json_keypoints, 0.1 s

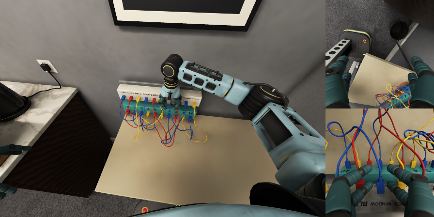R 522 -115 980, 2 -1 -100, 29 96 0, 27, tips 19 -22 131, 19 21 131, -19 22 131, -19 -21 131. L 303 440 1021, 5 -26 -96, 99 16 1, 112, tips 19 66 131, 19 -66 131, -19 -66 131, -19 66 131. Base. Camera 128 -11 1446, 62 -11 -77, -17 -99 0
{"right": {"points": [519.3, -113.7, 1099.6, 514.8, -137.4, 979.7, 528.6, -92.5, 979.5], "thumb": [18.5, -22.0, 131.1], "index": [18.6, 21.2, 131.0], "middle": [-18.6, 21.6, 130.8], "ring": [-18.6, -21.0, 130.8]}, "left": {"points": [297.4, 471.0, 1136.4, 368.2, 450.4, 1021.0, 238.3, 428.7, 1020.4], "thumb": [18.5, 66.2, 130.8], "index": [18.6, -66.0, 130.8], "middle": [-18.6, -66.0, 130.8], "ring": [-18.6, 66.0, 130.9]}, "base": [0.0, 0.0, 0.000]}

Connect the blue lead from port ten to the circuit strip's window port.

{"right": {"points": [511.6, -111.3, 1107.0, 507.0, -135.3, 987.2, 521.0, -89.6, 987.0], "thumb": [18.5, -21.8, 131.1], "index": [18.6, 21.5, 131.0], "middle": [-18.6, 21.2, 130.9], "ring": [-18.6, -21.8, 131.0]}, "left": {"points": [297.5, 470.7, 1136.4, 368.3, 450.2, 1021.1, 238.4, 428.5, 1020.4], "index": [18.6, -65.9, 130.9], "middle": [-18.6, -65.9, 130.8], "ring": [-18.6, 65.9, 131.0]}, "base": [0.2, -0.1, 0.000]}
